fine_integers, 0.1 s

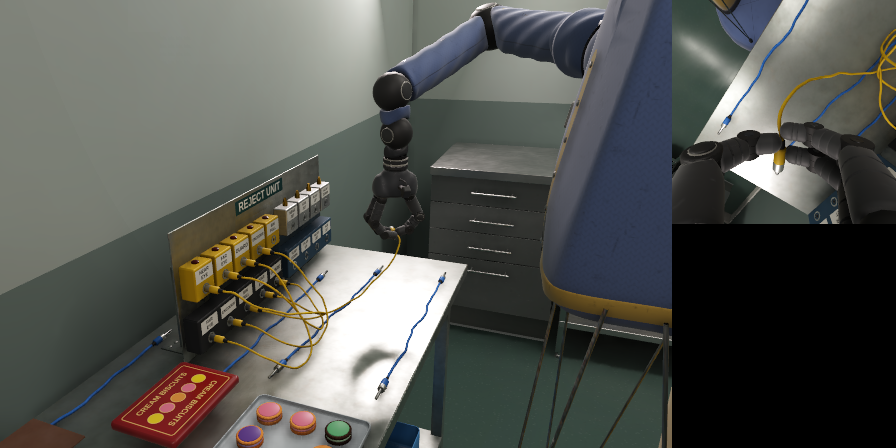R 541 -333 168, 2 -3 -100, 83 56 0, 0, tips 0 -14 158, 15 5 160, -15 12 160. Base. Camera 150 938 689, 37 -86 -35, -92 -39 -2
54092,-33266,16773,14676,27437,-242,27,0,-1439,15817,1517,471,15987,-1517,1205,16028,0,0,0

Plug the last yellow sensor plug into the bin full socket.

54942,-29880,20040,10859,29220,-260,0,0,-683,15416,1517,-59,15697,-1517,541,15705,-7,-3,-5
